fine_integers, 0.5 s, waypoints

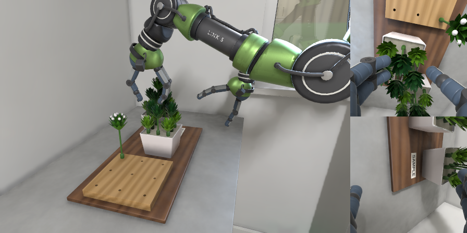R 435 -257 945, 70 -7 -72, 71 -7 70, 126, tips 0 -75 146, 12 74 147, -12 74 147. L 645 -96 1038, -2 -14 -99, 99 -13 0, 48, tips 0 33 146, 12 -32 146, -12 -32 147. Base. Camera 539 500 1216, 5 -93 -37, -100 -6 0
43528,-25652,94549,18425,16670,6813,12610,0,-7486,14559,1152,7366,14673,-1152,7366,14673,64486,-9644,103796,22921,20083,-1636,4824,0,3312,14606,1152,-3212,14630,-1151,-3233,14687,0,0,0

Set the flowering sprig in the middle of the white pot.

43590,-25677,94466,18433,16718,6717,12610,0,-7483,14560,1151,7361,14675,-1152,7360,14675,73544,-5889,103233,22450,20490,-1573,4845,0,3322,14601,1151,-3259,14619,-1152,-3212,14688,57,3,2
